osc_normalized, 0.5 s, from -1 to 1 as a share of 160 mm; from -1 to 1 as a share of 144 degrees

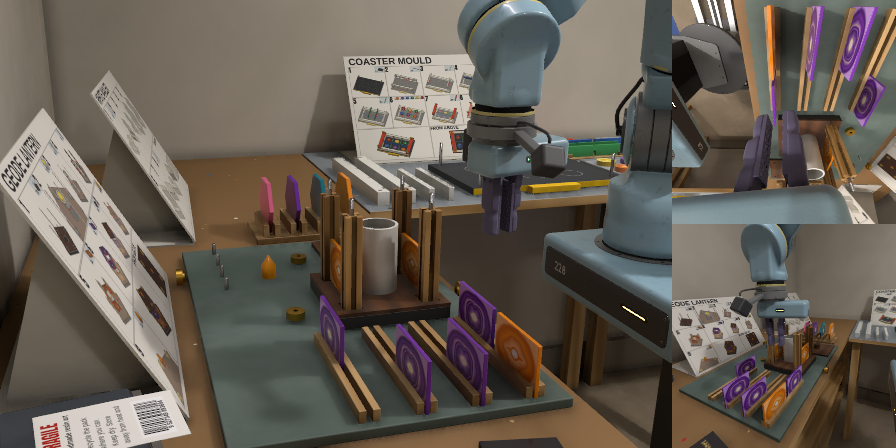R 446 225 182, 0 -1 -100, 97 23 0, 12. Base. Camera 806 905 406, -25 -92 -29, -97 26 0

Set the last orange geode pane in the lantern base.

[-0.048, 0.233, -0.463, 0.000, 0.000, -0.077, 0.67, 0.000, 0.000, 0.000]
